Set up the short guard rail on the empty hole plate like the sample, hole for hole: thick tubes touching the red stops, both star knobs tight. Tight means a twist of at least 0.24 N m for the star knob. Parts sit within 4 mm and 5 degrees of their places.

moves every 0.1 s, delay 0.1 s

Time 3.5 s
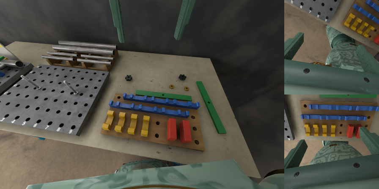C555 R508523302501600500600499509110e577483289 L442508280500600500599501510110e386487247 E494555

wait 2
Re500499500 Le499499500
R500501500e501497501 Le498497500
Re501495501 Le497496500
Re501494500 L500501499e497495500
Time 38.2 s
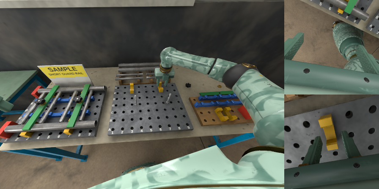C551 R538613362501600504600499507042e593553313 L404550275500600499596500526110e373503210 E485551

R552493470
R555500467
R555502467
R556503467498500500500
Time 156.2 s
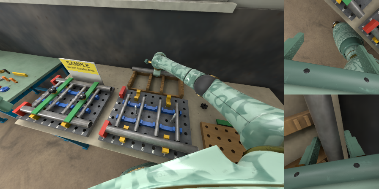C551 R535619405512582556519443580046e569567314 L404550275500600499596501526110e373503210 E485551

R500499500500500500490
R500499500501500500490
R500499499501500500490
R500499499500500500500
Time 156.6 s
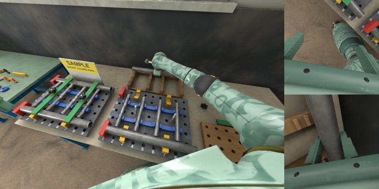C551 R535620405512582556519443580036e569567314 L404550275500600499596501526110e373503210 E485551

hold
hold
hold
hold
R500489500
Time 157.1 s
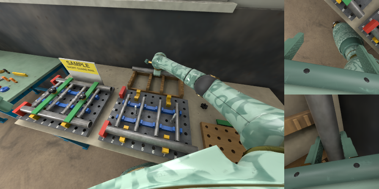C551 R535620405512582556519443580036e569567314 L404550275500600499596501526110e373503210 E485551

R500479498e507490504
R499469491498500501500
R498466479495500501500
R495473461491500502500
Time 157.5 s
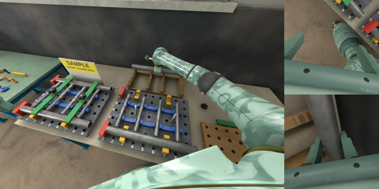C551 R535611401512584554519445581036e572564315 L404550275500600499596501526110e373503210 E485551

R492485444486500504500
R492494437484499504500
R492496435483499504500
R492496435483499504500e519495496
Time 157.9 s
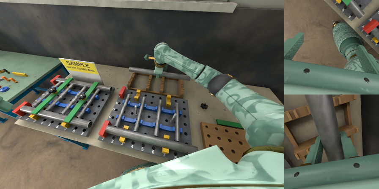C551 R531606377507593536522463590036e582565313 L404550275500600499596501526110e373503210 E485551

R491496435483499504500
R492496436483499504500
R492498440483499503500
R494505451486499502500
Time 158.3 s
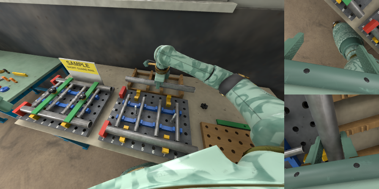C551 R528605350502599513523487597036e590563311 L404550275500600499596501526110e373503210 E485551

R496513465490499502500
R497516480
R499514493498500500500
R500508499
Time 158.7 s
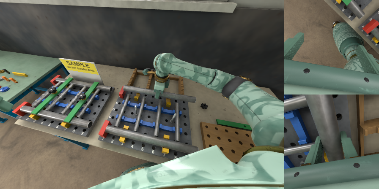C551 R526611337499600501522500598036e593564309 L404550275500600499596501526110e373503210 E485551

hold
hold
hold
hold
R500502499
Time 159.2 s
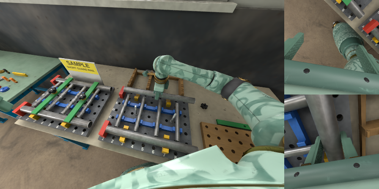C551 R526613337500600500522500597036e592565308 L404550275500600499596501526110e373503210 E485551

R500507499500501499500
R500509498
R500509499
R501509499
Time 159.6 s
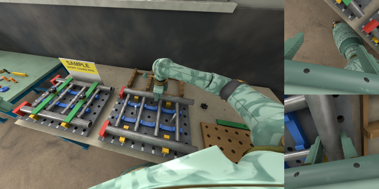C551 R526617337501600500523500597036e592567308 L404550275500600499596501526110e373503210 E485551

R501507500
R499504500
R496500500
R496499500
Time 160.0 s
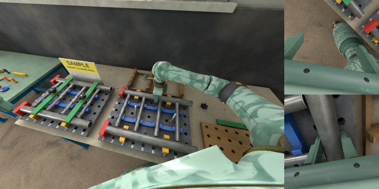C551 R526620337500600500523500597036e591569307 L404550275500600499596501526110e373503210 E485551

R496499500
R497499500
hold
hold
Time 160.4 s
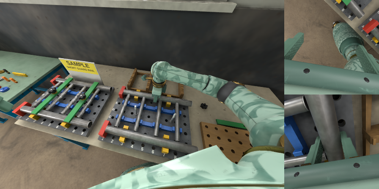C551 R525620337501600500523500597036e590569308 L404550275499600499596501526110e373503210 E485551

R498501500500500500512
hold
hold
hold
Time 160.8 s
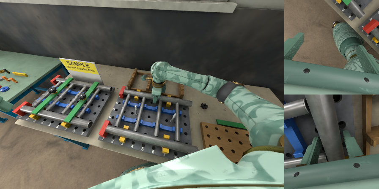C551 R524620337501600500523500597048e590569308 L404550275500600499596501526110e373503210 E485551

hold
hold
hold
R500489499
R500479499
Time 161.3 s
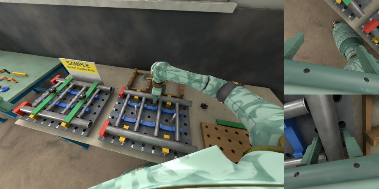C551 R525620337501600500523500597048e590569308 L404550275500600499596501526110e373503210 E485551

R500475500e500488505
R500475500e500488505
R500480499
R500487499
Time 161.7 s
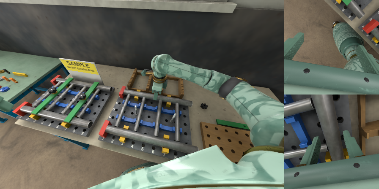C551 R524611338500600500523500597048e590564310 L404550275500600499596501526110e373503210 E485551

R500492500
hold
hold
hold
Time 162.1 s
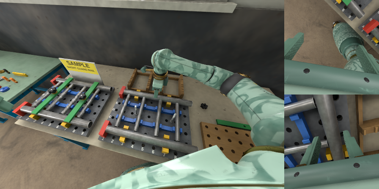C551 R524607338501600500523500597048e590562311 L404550275500600499596501526110e373503210 E485551

B499497498
B494490492
B488481484
B484472477
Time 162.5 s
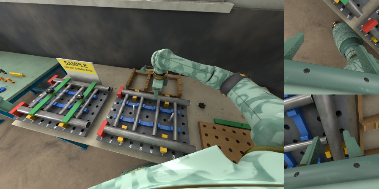C551 R525607337501600500523500597048e590562311 L404551275500600499596500526110e373503209 E485551

B480466473
B479464472
B480466473
B483471477
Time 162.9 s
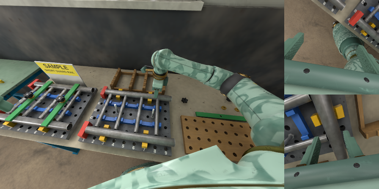C551 R524607338501600500523500597048e587562312 L404550275500600499596501526110e371503209 E485551

B488480483
B494489491
hold
R498500500
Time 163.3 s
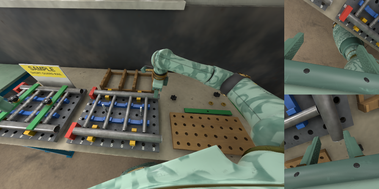C551 R524607338500600500523500597048e590562311 L404550275499600499596501526110e373503210 E485551

hold
hold
hold
hold
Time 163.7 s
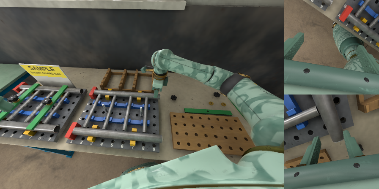C551 R524607338501600500523500597048e590562311 L404550275500600499596501526110e373503210 E485551

R505489499500500500490
R514480497500499500500
R532486494500498500500
R548498491500498500500
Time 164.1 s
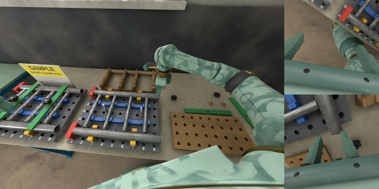C551 R529602337500600500522500598038e593559311 L404550275500600499596500526110e373503210 E485551

R556506490500497500500
R558509489500497500500
R559511489500497500500
R559510489500497499500
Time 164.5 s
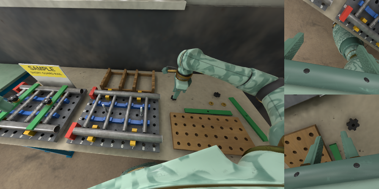C551 R553605332500600500518500598038e613556298 L404550275500600499596500526110e373503210 E485551

R559510489500497499500
R558510489500497500500
R559510489500497500500
R559510489500496500500
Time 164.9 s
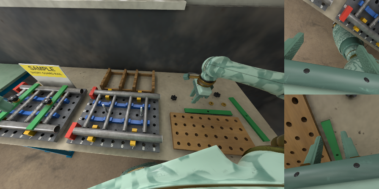C551 R579609327500600500514500599038e629548280 L404550275500600499596500526110e373503210 E485551

R556510490500497499500
R553511491500497499500
R542515492
R531518494500498500500
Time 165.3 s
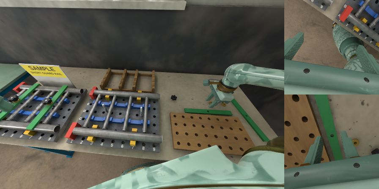C551 R603614323500600500509500600038e636533266 L404550275500600499596500526110e373503210 E485551

R517518497
R506516499
R500509499
hold
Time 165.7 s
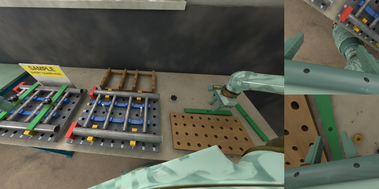C551 R609622322500600500508500600038e636532264 L404550275500600499596501526110e373503210 E485551

R500500500
hold
hold
hold
R500509498
